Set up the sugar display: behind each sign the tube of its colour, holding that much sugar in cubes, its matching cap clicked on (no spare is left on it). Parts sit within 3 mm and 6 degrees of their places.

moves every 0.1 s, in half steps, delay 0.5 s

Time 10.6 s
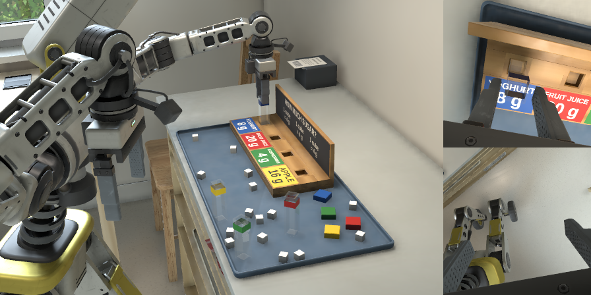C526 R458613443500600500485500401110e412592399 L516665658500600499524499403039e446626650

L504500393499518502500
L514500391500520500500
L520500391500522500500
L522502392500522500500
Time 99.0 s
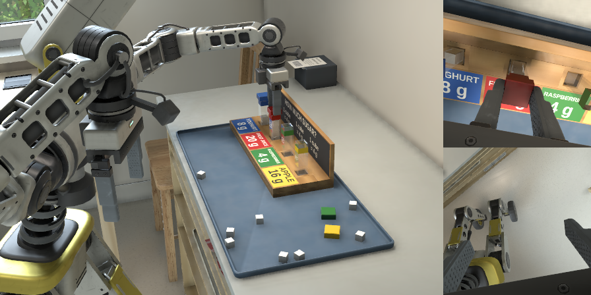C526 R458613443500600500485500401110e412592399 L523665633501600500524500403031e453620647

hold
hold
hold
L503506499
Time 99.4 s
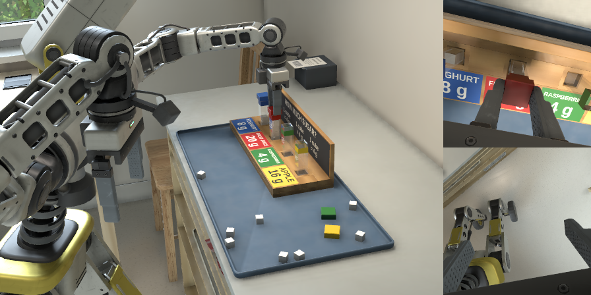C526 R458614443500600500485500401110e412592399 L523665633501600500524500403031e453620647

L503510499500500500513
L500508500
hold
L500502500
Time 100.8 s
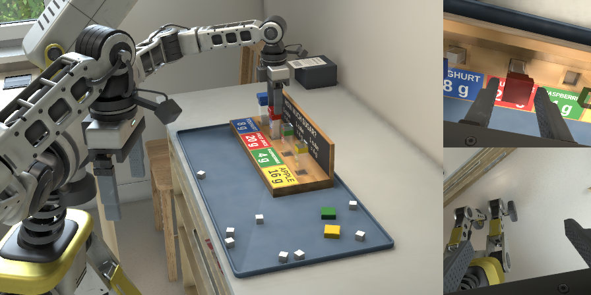C526 R458613443500600500485500401110e412592399 L523662634500600500524500403044e453620647

Re498500499 L522500396499514502500e552494474
L526500392499518502500e562490466
L529500391500520500500
L527502390500520500500
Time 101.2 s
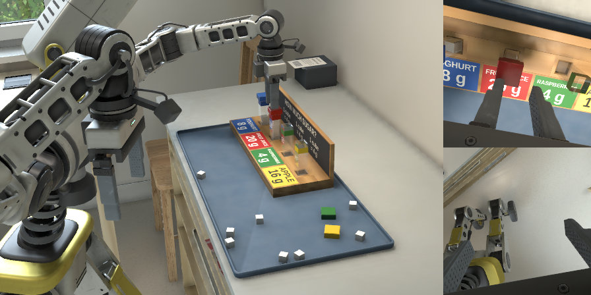C526 R458613443500600500485500401110e412592399 L521659630501600500523500403032e453619647

L527502390498520499500
L530502393498520499500
L536508396500520500500
L543518399500520500500
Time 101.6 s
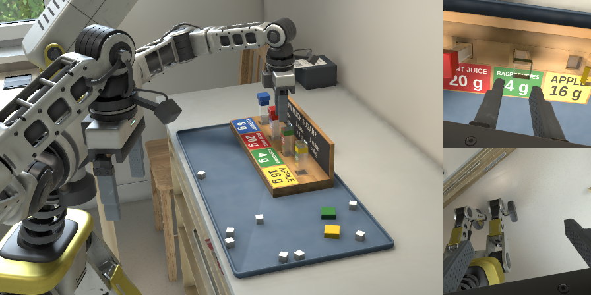C526 R458613443500600500485500401110e412592399 L526659606500600500512500401032e464618642

L550528404500520500500e558504420
L558540414498520499500e551506420
L566550426499518497500
L572562439501516498500
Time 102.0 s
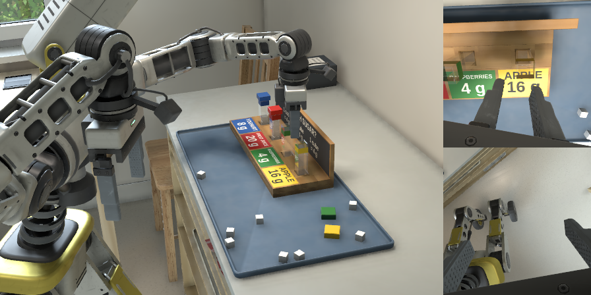C526 R458613443500600500485500401110e412592399 L533659582500600500497500400032e478618631

L572566448500512500500
L566568456498506499500
L555566467499502497500
L534554482
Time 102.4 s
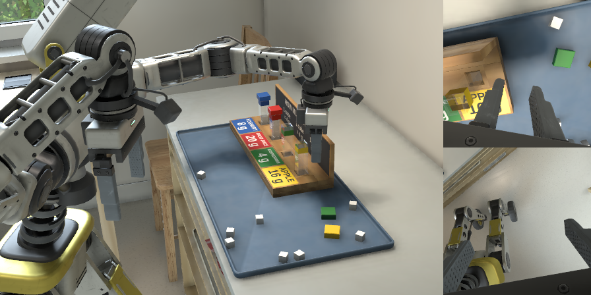C526 R458613443500600500485500401110e412592399 L542665564499600500484500401032e491619614

L516542494
L506522502
L502508501
hold
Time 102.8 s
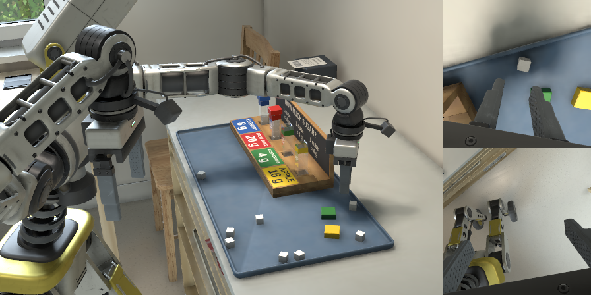C526 R458613443500600500485500401110e412592399 L558680551499600500475499403032e498625593

hold
L499500502500500500481
hold
hold
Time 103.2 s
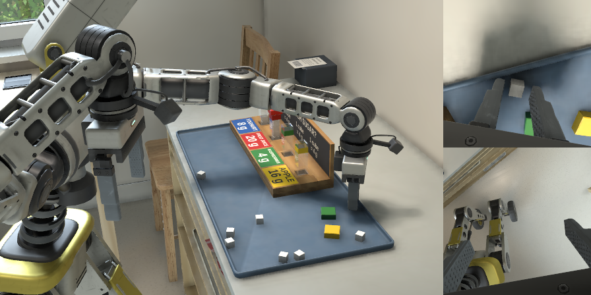C526 R458613443500600500485500401110e412592399 L562687550500600500475500403032e499629585

hold
L500500500500500500496
hold
hold
L500480500
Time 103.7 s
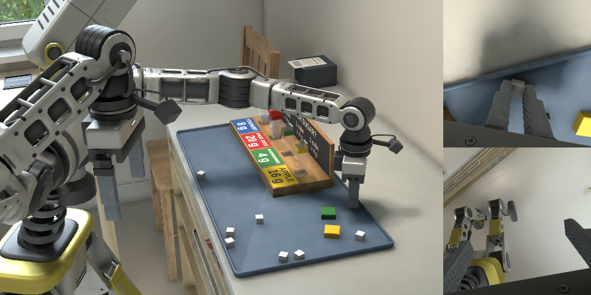C526 R458613443500600500485500401110e412592399 L562687550500600500475500403015e499629586

L499458502
L496432509
L490418519e497456533
L481410533500494500500
L473412547500488500500
L467422562499482502500
L461436572499478502500
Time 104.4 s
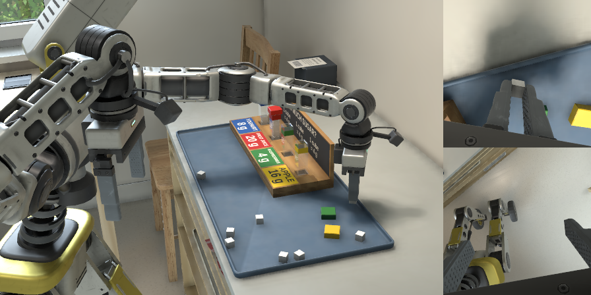C526 R458613443500600500485500401110e412592399 L561681550500600500475500403015e499627586

L454456583502474501500
L451472590502474501500
L450486592499474502500
L450494592499474502500e443500582
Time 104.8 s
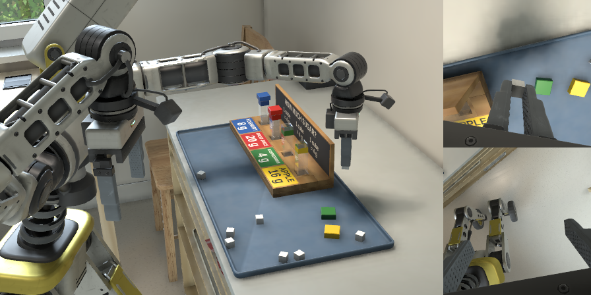C526 R458613443500600500485500401110e412592399 L557662558501600500481500402015e498618596

L449504594499474502500e439500578
L450508592500476500500
L452514588502480501500
L457516580501484503500
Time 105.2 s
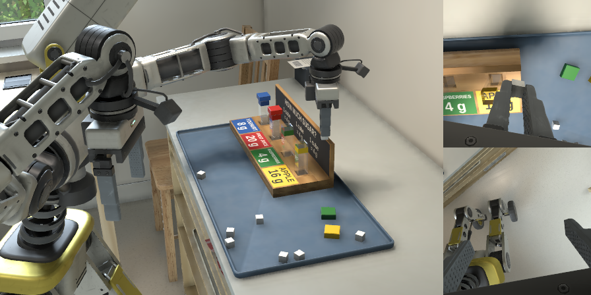C526 R458613443500600500485500401110e412592399 L548654574501600500497500400015e490615614

L467516562499490502500
L478514541500496500500
L490508519
hold
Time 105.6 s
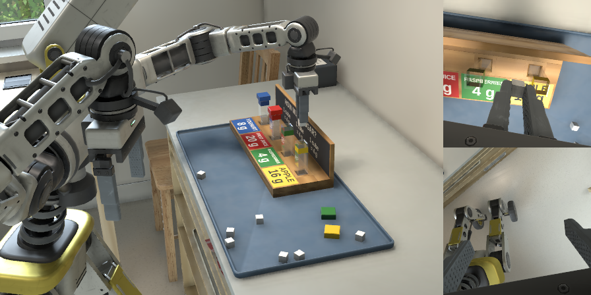C526 R458613443500600500485500401110e412592399 L536655596501600500518499402015e477616631

L500500500
hold
hold
L500504500
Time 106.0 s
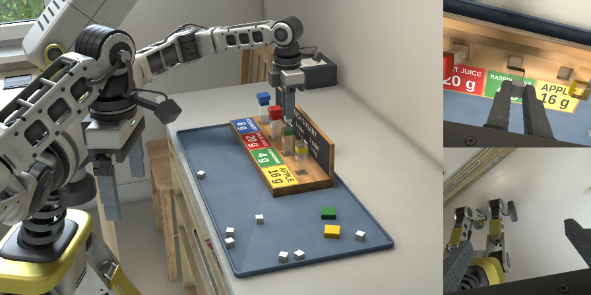C526 R458613443500600500485500401110e412592399 L530658608500600500524500403015e467618640

L500510500
L500516500
L500518500
L500520500
L500520500500500500510
L500512500
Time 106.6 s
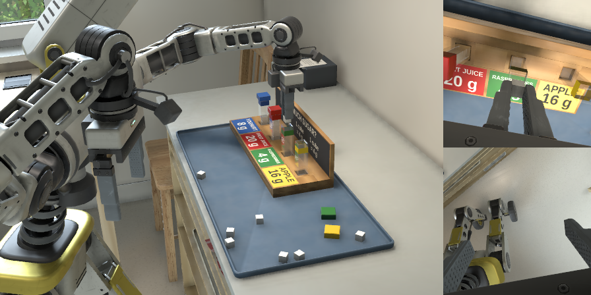C526 R458613443500600500485500401110e412592399 L530658608500600500524500403015e466618640

L500504500
hold
hold
hold
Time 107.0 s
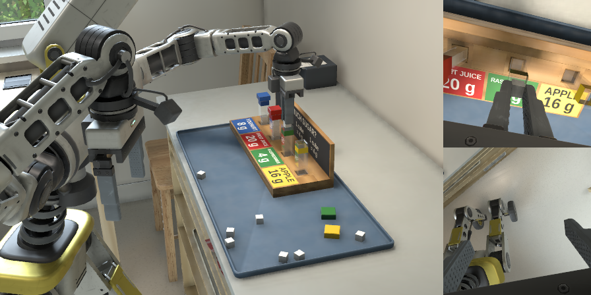C526 R458613443500600500485500401110e412592399 L530661608500600500524500403015e466619641

hold
hold
L501490498
L503482493500500500523
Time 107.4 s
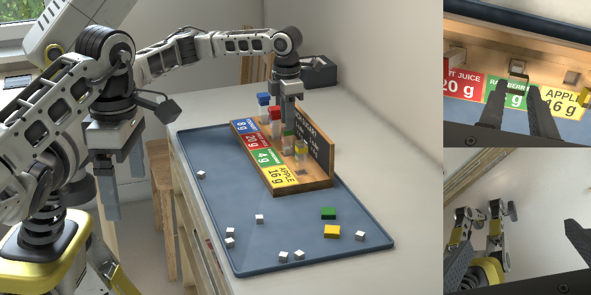C526 R458613443500600500485500401110e412592399 L530664608500600500524500403025e466620641

L508482471
L514488447
L521494424500504500500
L526498409500510500500e554492454
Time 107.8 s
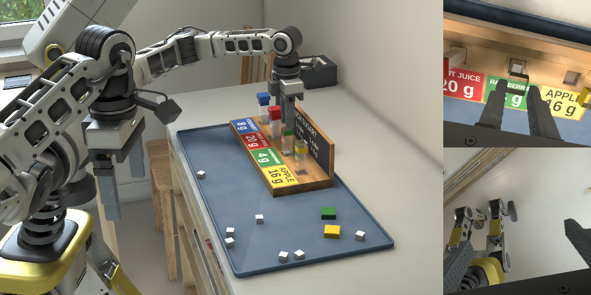C526 R458613443500600500485500401110e412592399 L529664608500600500524500403025e466620641

L525500400500516500500
L526498398500518500500
L526502398500518500500
L528504399498520499500
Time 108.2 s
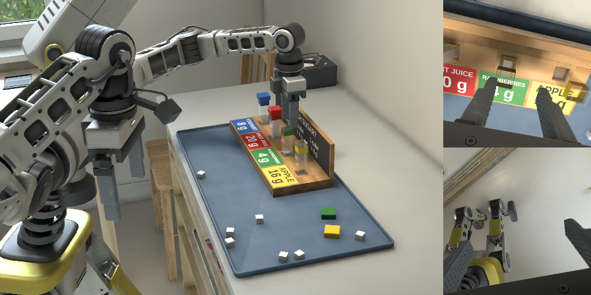C526 R458613443500600500485500401110e412592399 L531660602500600500524500403048e470619638

L528508399498520499500
L527512401500520500500e541496424
L525522406500518500500
L523534416501514498500
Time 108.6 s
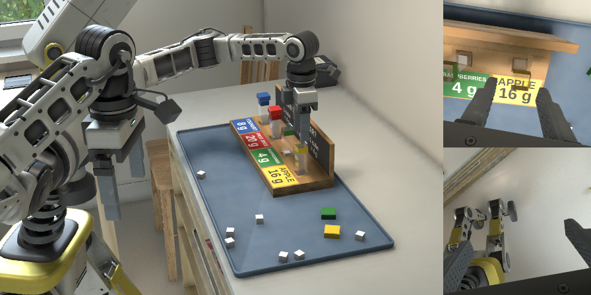C526 R458613443500600500485500401110e412592399 L537660582500600500514500401048e482618627

L517562435501510498500
L511582453498506499500
L507592473
L504588486
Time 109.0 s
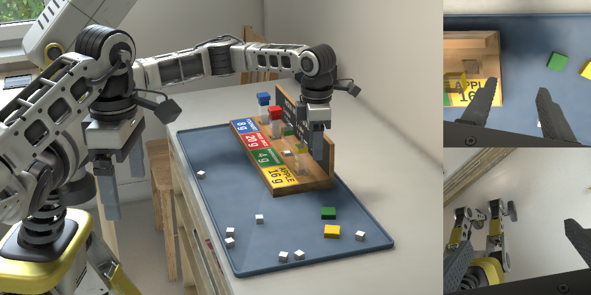C526 R458613443500600500485500401110e412592399 L543661560500600500500500400048e492618610

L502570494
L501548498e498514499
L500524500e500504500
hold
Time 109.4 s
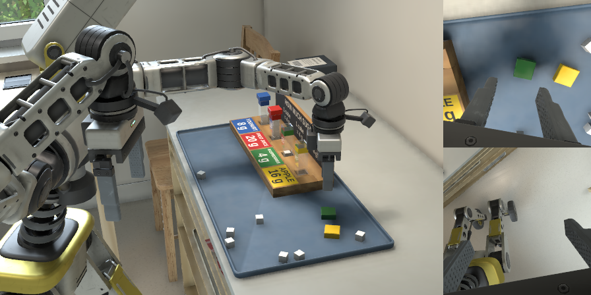C526 R458613443500600500485500401110e412592399 L546674545500600500491500400048e497623598

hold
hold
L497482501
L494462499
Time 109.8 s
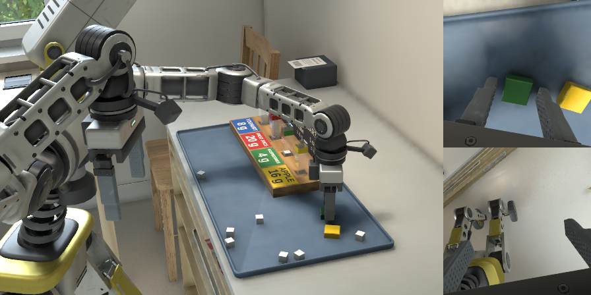C526 R458613443500600500485500401110e412592399 L547689543500600500491500400048e497630595

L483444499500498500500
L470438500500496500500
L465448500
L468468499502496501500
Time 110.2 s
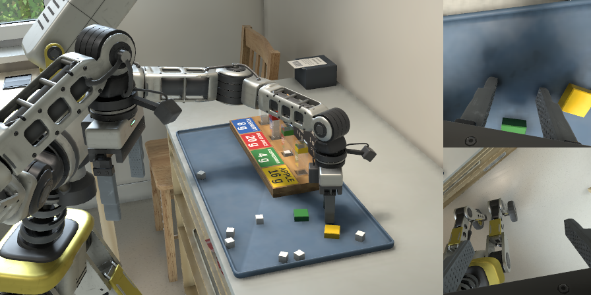C526 R458613443500600500485500401110e412592399 L547690543500600500491500400048e497630595

L470498498
L470522498500496500500
L468548499500496500500
L466560499500496500500e491524516
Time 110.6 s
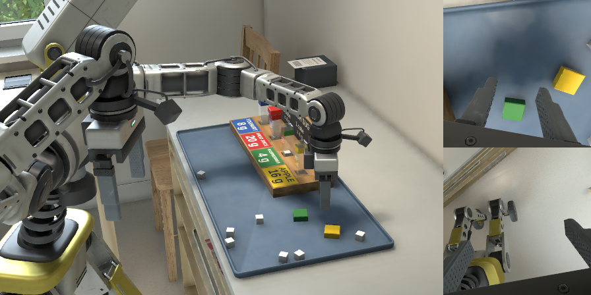C526 R458613443500600500485500401110e412592399 L543679543500600499493499400048e497626599

L478556500e493522510
L492542499e497518503
L498524499e502508496
hold
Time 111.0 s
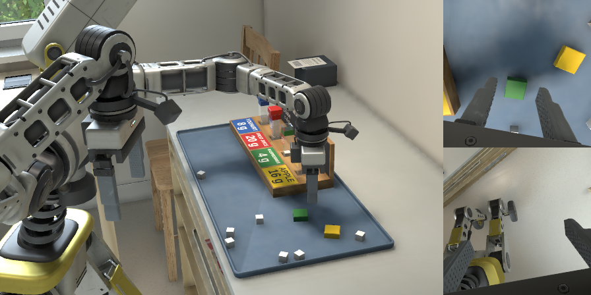C526 R458613443500600500485500401110e412592399 L537677543500600500495500400048e496626602

L500500500
hold
L500500500500500500470
hold
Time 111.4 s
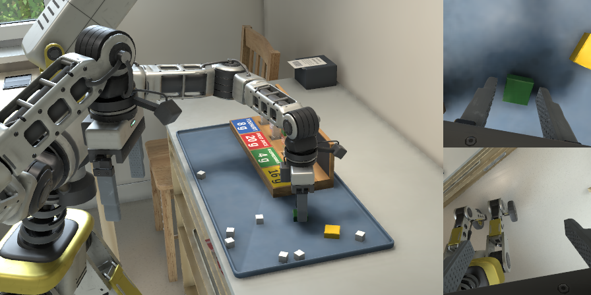C526 R458613443500600500485500401110e412592399 L532689543501600500497500400048e494631604

hold
hold
hold
hold
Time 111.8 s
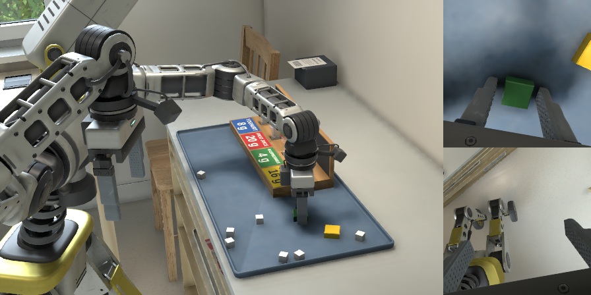C526 R458613443500600500485500401110e412592399 L532690543501600500497500400048e494630604

L500480504
L501458513
L500438535
L497428558499498502500
L497420573499492502500
L499422580500488500500
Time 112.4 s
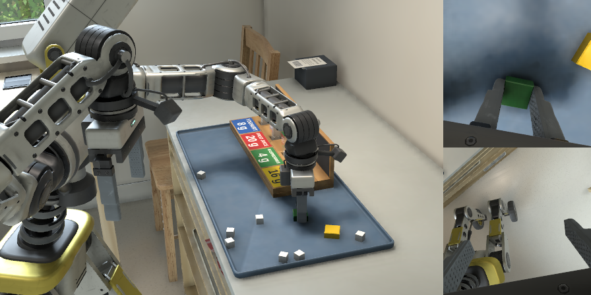C526 R458613443500600500485500401110e412592399 L532690543501600500497500400031e494630604

L499428584500486500500
L497434590502486501500e461470555
L496444596502486501500e460476553
L498458601500484500500e457482551
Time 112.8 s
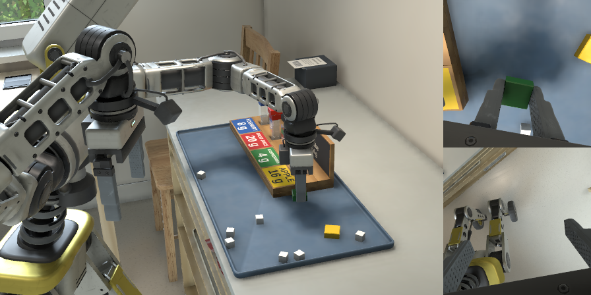C526 R458613443500600500485500401110e412592399 L532680548501600500497500400031e492625610

L498480608500484500500
L497498610502486501500
L498510606502486501500
L498518597500488500500
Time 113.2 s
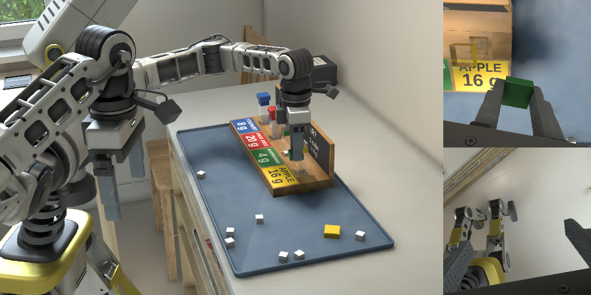C526 R458613443500600500485500401110e412592399 L531662568501600500508500400031e485619623

L498520577
L500516552
L500508526
hold
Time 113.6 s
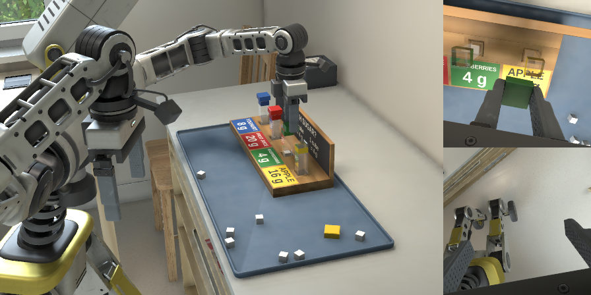C526 R458613443500600500485500401110e412592399 L530656591501600500519500402031e475617634

hold
L501500498
hold
hold
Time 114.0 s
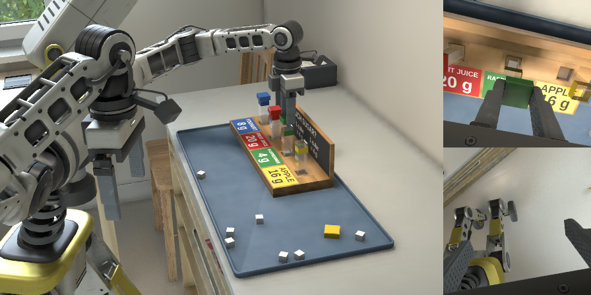C526 R458613443500600500485500401110e412592399 L530660608501600500524499403031e467619640

L500504500
L501510498
L500520500
L500524500
L500516500
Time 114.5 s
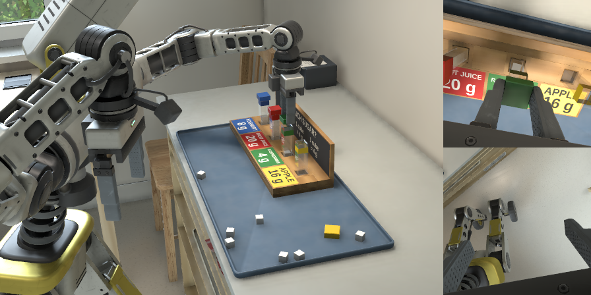C526 R458613443500600500485500401110e412592399 L530660609501600500524500403031e466619640

L500508500
hold
hold
L500510500
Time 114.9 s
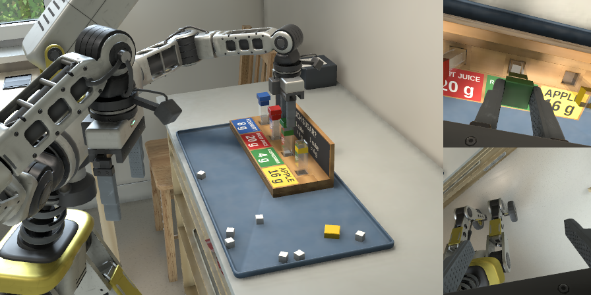C526 R458613443500600500485500401110e412592399 L530663608501600500524500403031e466620640

L500520500
L499530502
L499536502
L499536502
hold
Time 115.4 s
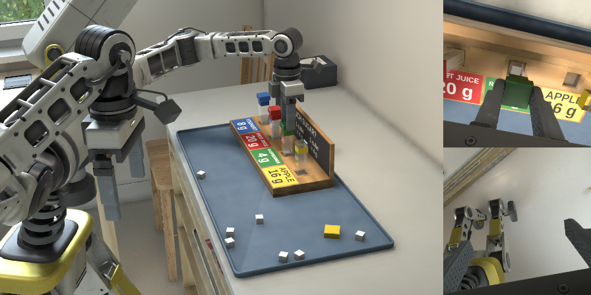C526 R458613443500600500485500401110e412592399 L530665608501600500524500403031e466620641

hold
L499512502
L499494502e503492499
L500488500e504492500
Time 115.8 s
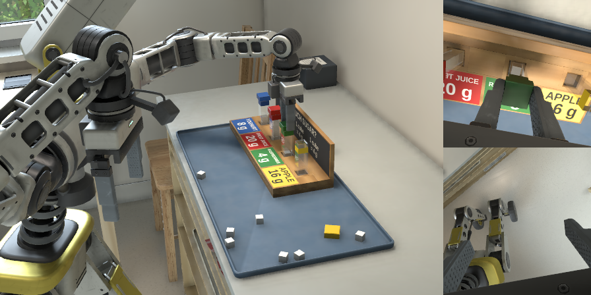C526 R458613443500600500485500401110e412592399 L530665608502600500524500403031e466621641

Le504494500
hold
hold
L499506502
L499512502500500500513
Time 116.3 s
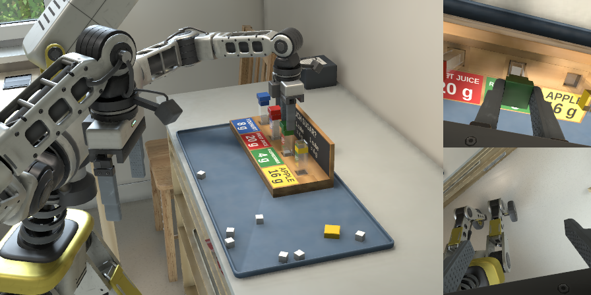C526 R459613443500600500485500401110e412592399 L530664609500600500524500403031e466620641

hold
hold
hold
hold
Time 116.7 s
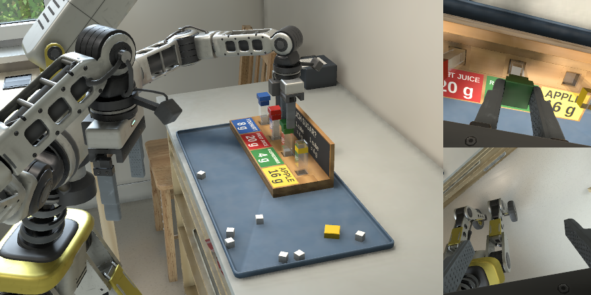C526 R458613443500600500485500401110e412592399 L530664608501600500524500403031e466620641

hold
L499480497
L498460490500500500488
L491458470
L484468445
L475488420499504502500
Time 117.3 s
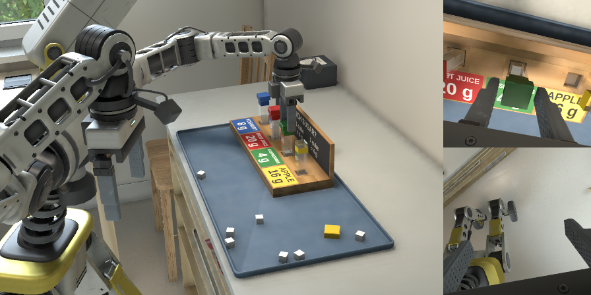C526 R458613443500600500485500401110e412592399 L530665609501600500524500403044e466620641

L470510402499506502500e526498480
L467524395500508500500e530498476
L467528395500510500500
L468530397500510500500
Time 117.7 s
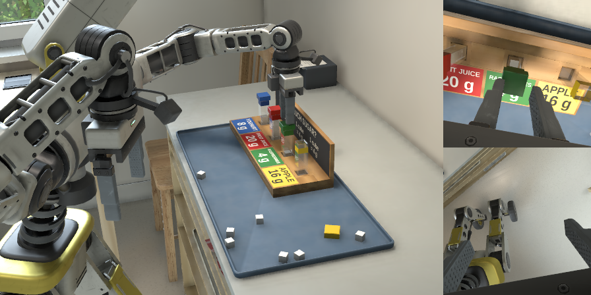C526 R458613443500600500485500401110e412592399 L529659606501600500524500403032e467619640

L468532397500510500500
L468534397499510502500
L468534397497508501500
L468540402498506499500
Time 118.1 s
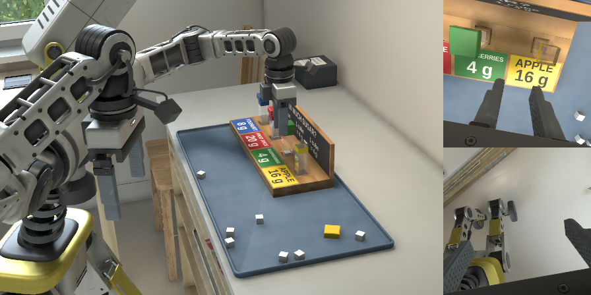C526 R458613443500600500485500401110e412592399 L523659586501600500520500402032e472618636

L470548407500506500500e541514439
L475562420
L483570438
L488564467
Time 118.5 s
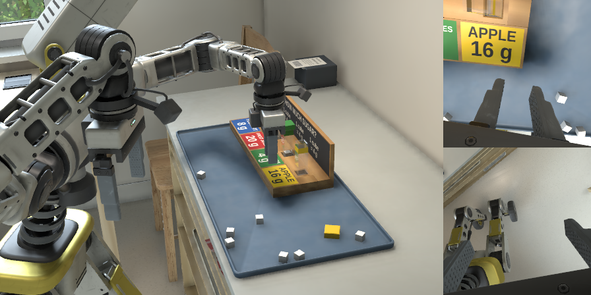C526 R458613443500600500485500401110e412592399 L516666564500600500513500401032e482621627

L494550489
L499528497
hold
hold
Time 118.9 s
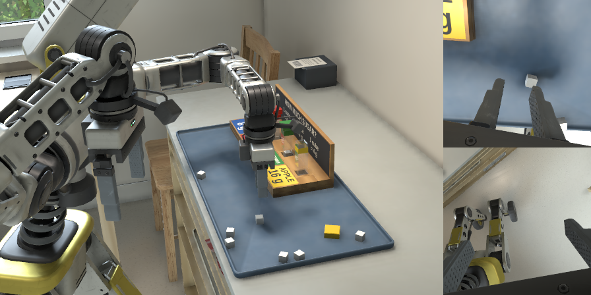C526 R458613443500600500485500401110e412592399 L510677544500600501509501400032e491625613

hold
hold
L502498501500500500481
hold
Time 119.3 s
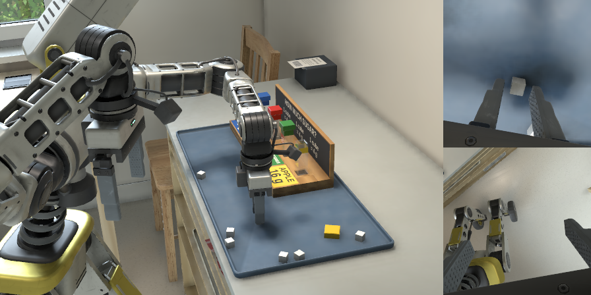C526 R458613443500600500485500401110e412592399 L508687539500600500509500400032e492630610

L500500500
hold
L500500500500500500496
L500500500
hold
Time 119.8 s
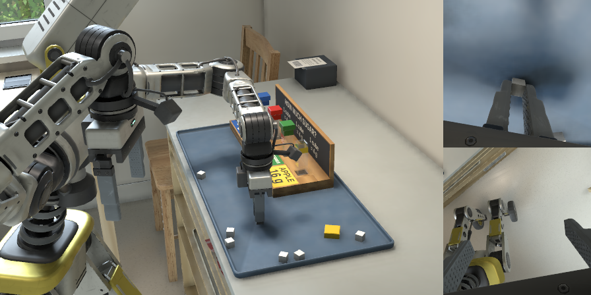C526 R458613443500600500485500401110e412592399 L508687539500600500509500400015e492630610

hold
L502484505
L506464511
L517446527
L529436545
L537432561500496500500
L543434568500492500500
L545436569500490500500
L545438569500488500500e478470532
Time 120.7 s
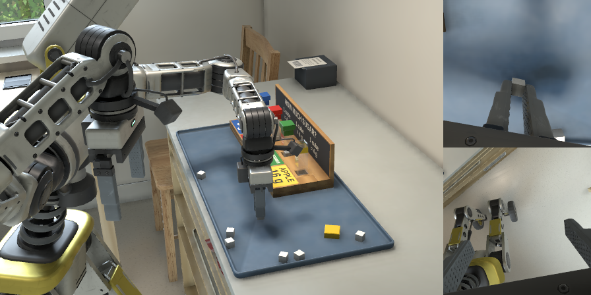C526 R458613443500600500485500401110e412592399 L509684541500600500509500400015e492629611

L543444568500490500500e480470526
L540454565502492501500
L534472553502492501500
L530488543501494498500
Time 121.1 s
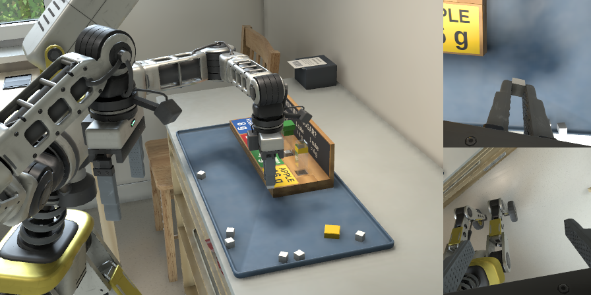C526 R458613443500600500485500401110e412592399 L516670552500600500511500401015e488622619

L532500548501494498500
L536508559500494500500
L534510553500496500500
L525508539
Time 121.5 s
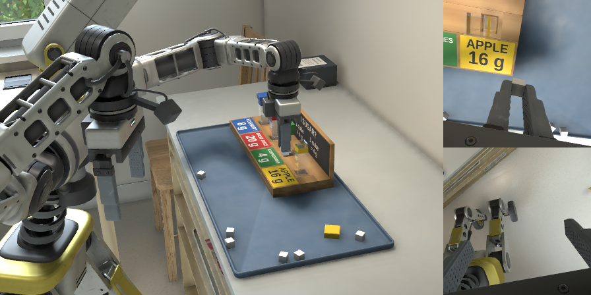C526 R458613443500600500485500401110e412592399 L524659565500600499518499402015e484617624

L512504518
L504502506
hold
hold
